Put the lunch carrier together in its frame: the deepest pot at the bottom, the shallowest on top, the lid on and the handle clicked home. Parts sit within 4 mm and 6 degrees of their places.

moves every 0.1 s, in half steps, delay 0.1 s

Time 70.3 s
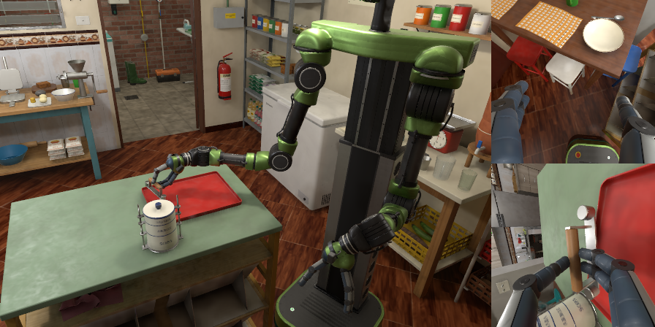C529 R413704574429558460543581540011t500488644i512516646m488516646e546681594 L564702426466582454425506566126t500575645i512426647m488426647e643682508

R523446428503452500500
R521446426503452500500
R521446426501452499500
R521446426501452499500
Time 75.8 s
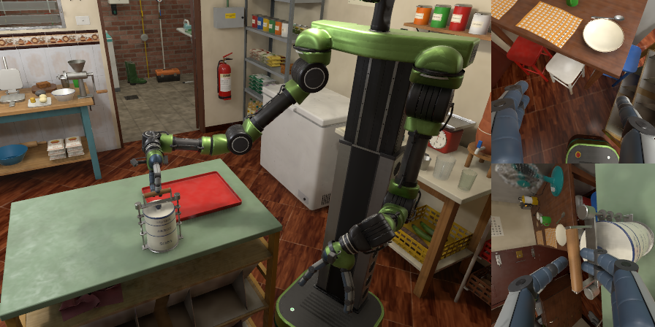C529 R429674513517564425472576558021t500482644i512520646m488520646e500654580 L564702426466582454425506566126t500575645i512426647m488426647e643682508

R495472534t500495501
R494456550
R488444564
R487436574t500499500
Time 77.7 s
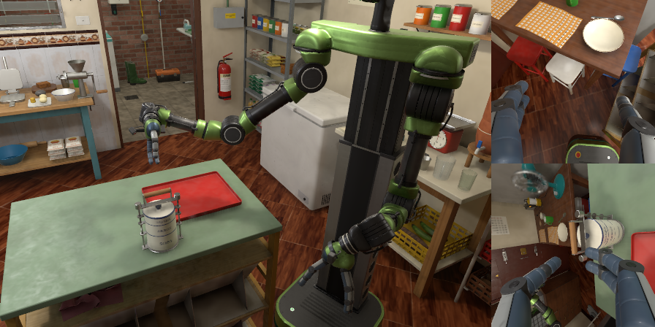C529 R424654538517564425472576558036t500473645i512526646m488526646e495648591 L564702426466582454425506566126t500575645i512426647m488426647e643682508

hold
hold
R503498500
done
